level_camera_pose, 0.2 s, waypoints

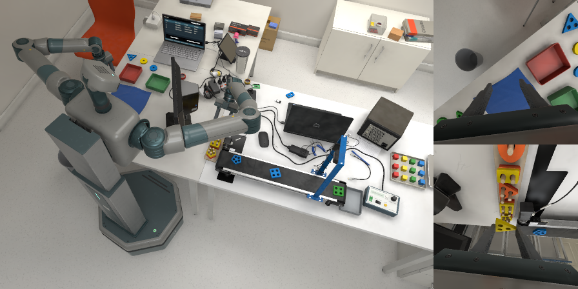R 55 1488 990, -29 71 -64, 91 -1 -42, 57. L -626 1508 1367, 1 100 0, 72 0 70, 77. Base. Camera 1627, 2 86 51, 100 -3 0
R514872497471571436591499458057 L343877592501600500572500570077 B500500500

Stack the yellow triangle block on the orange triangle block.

R516873509476571434593498463047
